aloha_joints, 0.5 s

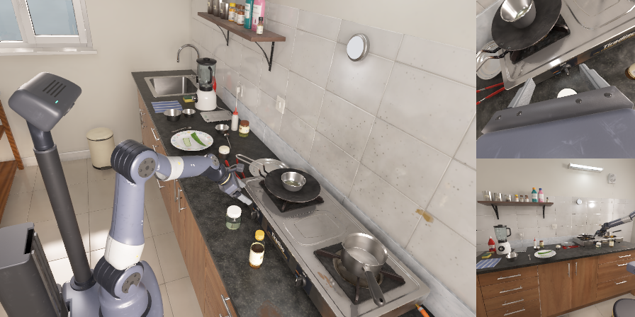R joints -30 21 92 -45 37 -108, 566 180 170, 71 -9 -70, -19 -98 -6, 92. Torso joints 487. Base. Camera 85 -666 931, 39 76 -53, 91 -41 8
[-0.519, 0.365, 1.600, -0.787, 0.650, -1.893, 0.84, 0.487, 0.000, 0.000, 0.000]

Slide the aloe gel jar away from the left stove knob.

[-0.680, 0.291, 1.851, -0.997, 0.667, -1.603, 0.84, 0.487, 0.000, 0.000, 0.000]
